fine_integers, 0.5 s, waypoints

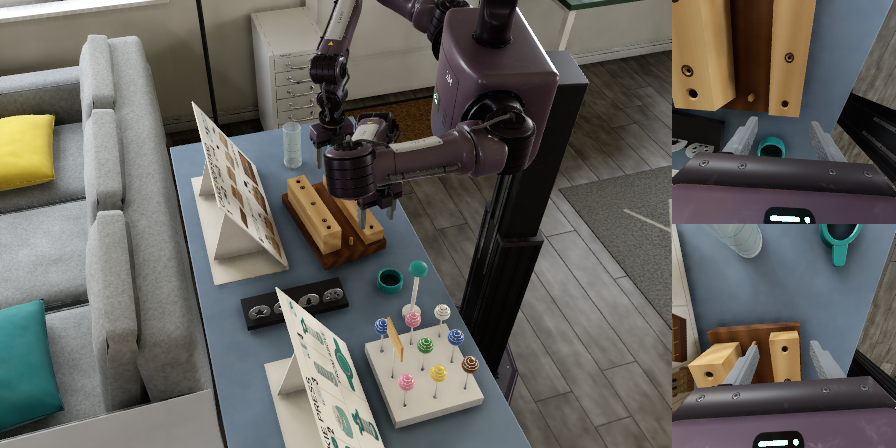R 358 -220 116, 0 0 -100, -93 -36 0, 69. L 267 21 116, 0 0 -100, -93 -35 0, 70. Base. Camera 495 1140 1257, -8 -69 -71, -100 10 2
35780,-21991,11630,-25899,17757,-20,6881,26687,2115,11617,25820,-17821,-9,6972,0,0,0

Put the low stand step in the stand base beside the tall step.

35809,-22080,5173,-25926,17783,23,6881,26663,2182,5183,25900,-17865,-20,6972,-19,9,1
